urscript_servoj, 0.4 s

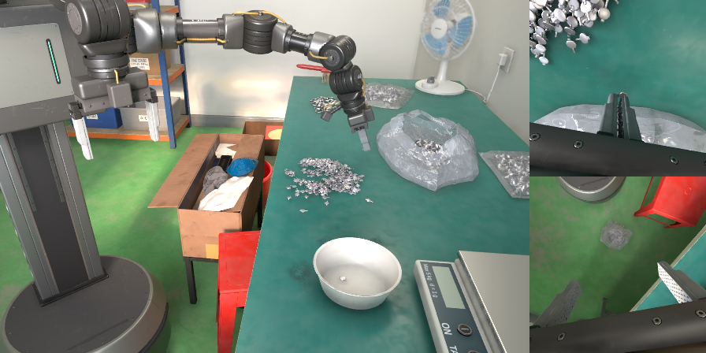R joints 132 -18 -125 75 -51 50 -172, 511 83 257, 0 0 -100, 0 100 0, 110. L joints 86 70 -99 50 -59 -2 113, 508 787 45, 27 25 -93, -67 74 0, 4. Torso joints 629. Camera 1179 -122 553, -69 54 -49, 62 79 0
servoj([2.2971, -0.3056, -2.1752, 1.3084, -0.8924, 0.8704, -3.0069]) # right
rq_move(0) # right
servoj([1.5090, 1.2253, -1.7351, 0.8692, -1.0359, -0.0275, 1.9809]) # left
rq_move(246) # left
set_torso([0.629])

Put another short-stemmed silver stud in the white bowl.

servoj([2.2987, -0.3022, -2.1728, 1.3133, -0.8927, 0.8681, -3.0055]) # right
servoj([1.6153, 1.2594, -1.7912, 0.9745, -1.0510, -0.0512, 1.9977]) # left
rq_move(241) # left
